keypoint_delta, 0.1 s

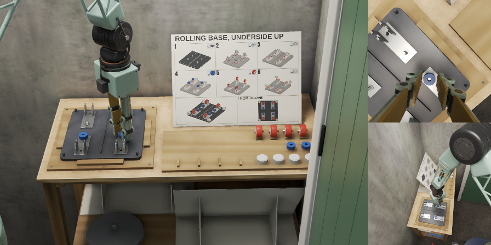R -217 1090 1490, 0 100 0, 62 0 -79, 35. Base. Camera 1145, -1 58 81, 100 2 0

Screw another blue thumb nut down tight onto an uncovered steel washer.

R500500500488500486513500515 B500500500
